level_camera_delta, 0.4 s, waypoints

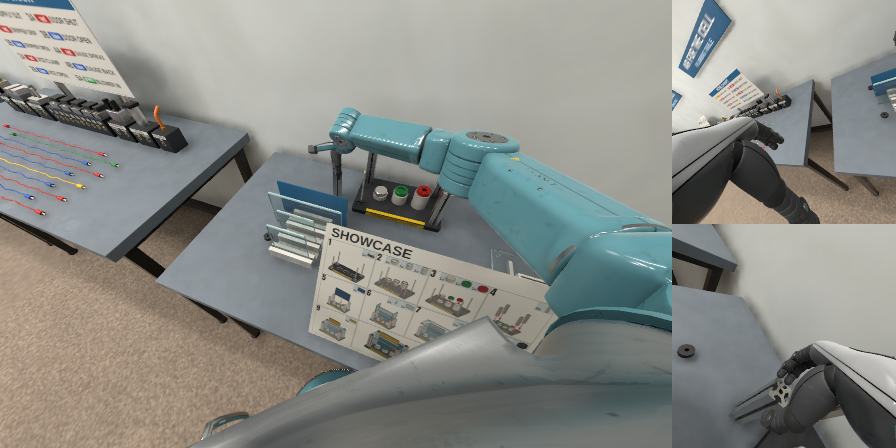R 5 466 594, 0 100 0, -6 0 100, 49, tips 15 15 124, 24 79 126, 6 79 126. L -480 178 142, 0 100 0, 34 0 -94, 96, tips 15 12 123, 21 -106 124, 4 -106 125. Base. Head -20 52. Camera 1390, 0 79 62, 100 0 0

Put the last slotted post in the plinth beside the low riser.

R500513500500500500499t500499500i499500500m500501500 L500500500 B500500500
